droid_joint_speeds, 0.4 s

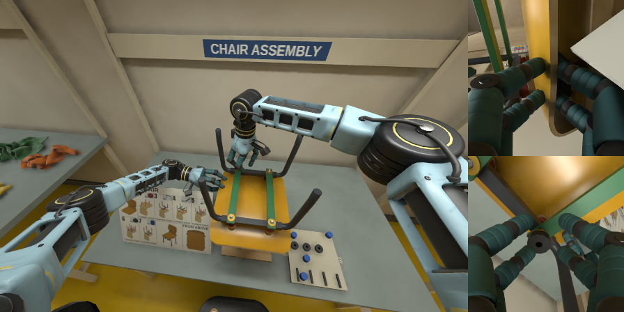R joints 100 8 -99 71 -78 86 102, 518 9 1096, 1 0 -100, -76 65 -1, 22, tips 19 -19 131, 19 19 131, -19 19 131, -19 -19 131. L joints 56 36 -82 55 -19 73 61, 512 88 979, -11 -98 -17, 10 16 -98, 1, tips 18 10 130, 19 -7 130, -19 -7 131, -19 11 130. Torso joints 798. Base. Camera 138 9 1502, 71 6 -70, 8 -100 0

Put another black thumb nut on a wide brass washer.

[0.09, 0.88, -0.01, 1.01, -0.05, 0.00, -0.54, 0.80, 0.000, 0.000, 0.000, 0.000, 0.000, 0.000, 0.000, 0.000, 0.000, 0.000, 0.000, 0.000, 0.00, 0.00, 0.00, -0.01, 0.00, 0.00, 0.00, 1.00, 0.000, 0.000, 0.000, 0.000, 0.000, 0.000, 0.000, 0.000, 0.000, 0.000, 0.000, 0.000, 0.000, 0.000, 0.000, 0.000]
